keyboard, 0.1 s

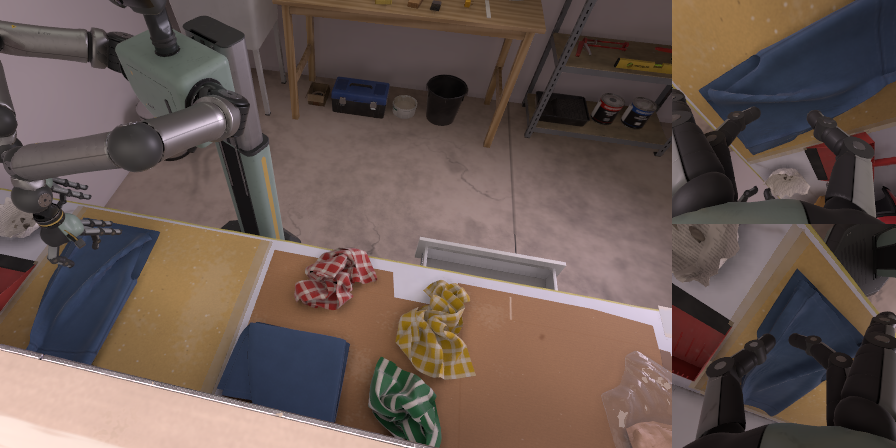R -845 973 809, 0 100 1, 85 0 53, 14, tips 0 -19 143, 23 98 133, 0 13 143, -23 98 134. L -678 946 621, 0 100 0, -63 0 -78, 54, tips 0 37 145, 23 -103 129, 0 -35 146, -23 -103 129. Base. Camera 1979, 0 79 61, 100 -1 0

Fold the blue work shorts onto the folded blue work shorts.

R> d4 f6 w3 e3 x3 ring 0 1 -1
